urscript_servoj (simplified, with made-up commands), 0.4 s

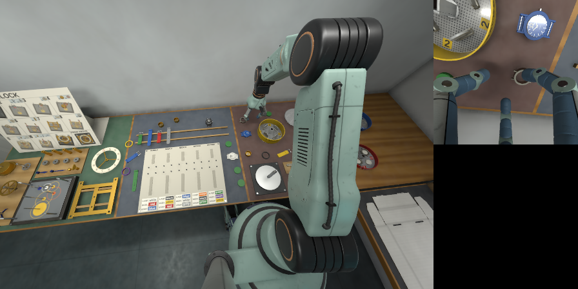R joints 5 40 92 1 41 -73, 530 -47 864, 0 0 -100, 38 92 0, 54, tips 0 -35 147, 30 17 146, -30 18 146. Torso joints 280. Base. Head -6 63. Camera 35 203 1510, 45 -5 -89, -11 -99 0
servoj([0.0849, 0.6902, 1.6060, 0.0171, 0.7083, -1.2755])
rq_move(158)
set_thumb([0.000, -0.035, 0.147])
set_index([0.030, 0.017, 0.146])
set_middle([-0.030, 0.018, 0.146])
set_torso([0.280])
set_base([0.000, 0.000, 0.0000])
set_head([-0.1056, 1.0969])

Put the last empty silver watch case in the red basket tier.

servoj([0.0350, 0.7442, 1.5464, 0.0070, 0.7112, -1.0437])
rq_move(157)
set_index([0.031, 0.018, 0.146])
set_middle([-0.031, 0.018, 0.146])
